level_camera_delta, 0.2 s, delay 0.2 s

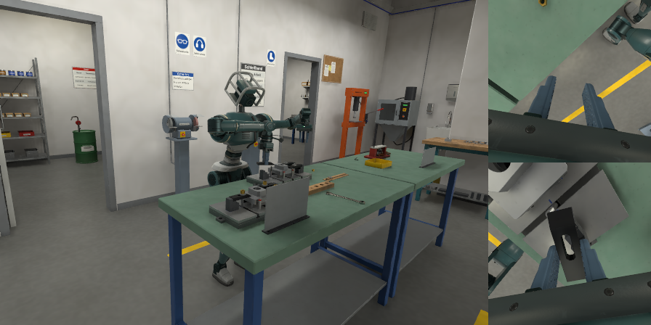R 135 368 1593, -1 100 -1, 26 0 -97, 29. L 449 304 2057, 1 100 0, -96 1 27, 38. Base. Camera 502, 1 23 97, 100 -3 0

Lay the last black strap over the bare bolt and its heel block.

R530509521501448499471 L500500500 B500500500
